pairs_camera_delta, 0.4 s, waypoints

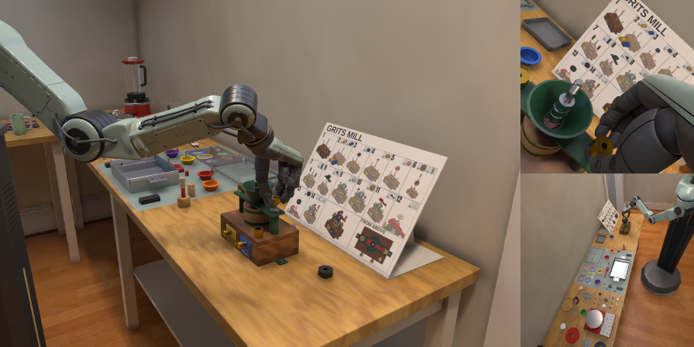R 36 54 1020, 0 94 34, 74 -22 63, 20, tips 19 35 149, 31 75 150, 9 73 150, -13 52 67. Base. Camera 1327, 0 -94 -33

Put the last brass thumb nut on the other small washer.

position x=+0 y=+8 z=+3 rotation rx=+0.0 ry=+0.0 rz=-0.1 grip=-15 thumb thumb_x=+2 thumb_y=+8 thumb_z=-2 index index_x=-1 index_y=-7 index_z=-2 middle middle_x=+0 middle_y=-1 middle_z=+0 ring ring_x=+0 ring_y=+0 ring_z=+0 | base forward=+0 left=+0 turn_left=+0.0
